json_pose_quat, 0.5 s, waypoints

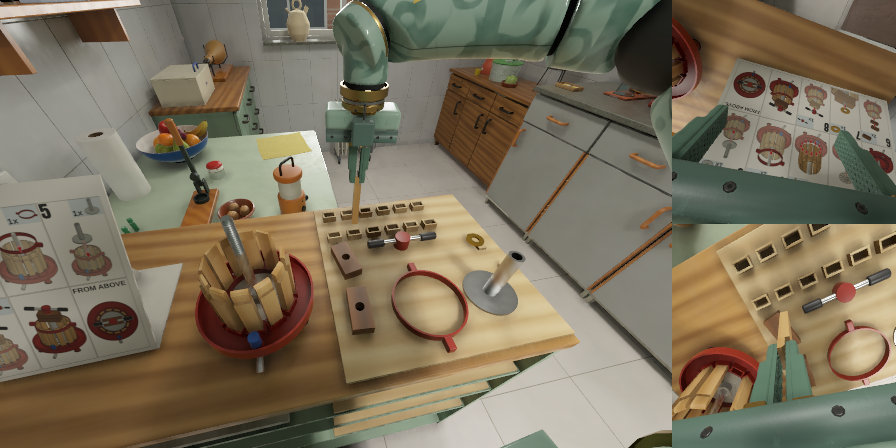R 539 -165 1072, 1 1 -100, -28 -96 -1, 6. L 382 356 1143, 17 0 -99, 0 100 0, 110. Base. Head -16 43. Camera 170 -22 1318, 70 -20 -69, -27 -96 0
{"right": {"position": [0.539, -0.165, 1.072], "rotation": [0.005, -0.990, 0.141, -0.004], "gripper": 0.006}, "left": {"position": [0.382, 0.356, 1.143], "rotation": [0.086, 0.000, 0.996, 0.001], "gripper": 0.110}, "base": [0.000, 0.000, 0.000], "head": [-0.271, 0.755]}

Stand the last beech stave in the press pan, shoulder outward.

{"right": {"position": [0.487, -0.040, 1.066], "rotation": [0.011, -0.981, -0.196, 0.000], "gripper": 0.000}, "left": {"position": [0.382, 0.356, 1.142]}}
